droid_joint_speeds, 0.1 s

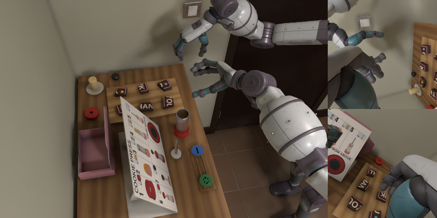R joints 57 43 -10 109 44 -100 20, 709 -381 1171, 1 0 -100, 100 1 1, 68, tips 21 14 153, 30 102 154, 6 102 155. L joints 103 29 -84 107 52 -36 -31, 742 -174 1222, 84 -22 -50, 25 97 1, 92, tips 21 -2 154, 30 -114 155, 5 -114 154. Torso joints 525. Base. Camera 994 520 2022, -11 -59 -80, -98 18 0

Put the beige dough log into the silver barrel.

[-0.04, 0.04, 0.06, 0.07, 0.04, -0.01, 0.01, 0.43, 0.000, 0.000, 0.000, 0.000, 0.000, 0.000, 0.000, 0.000, 0.000, 0.00, -0.01, 0.03, 0.07, -0.08, -0.07, 0.07, 0.23, 0.000, 0.000, 0.000, 0.000, 0.000, 0.000, 0.000, 0.000, 0.000, 0.000, 0.216, 0.097, 0.00]
